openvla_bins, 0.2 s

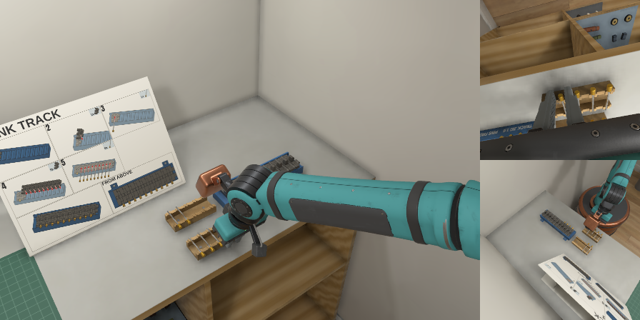R -17 184 1024, -20 55 81, -81 38 -45, 16. Camera 824, 0 -77 -64

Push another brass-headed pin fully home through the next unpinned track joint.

128 128 128 128 128 128 0
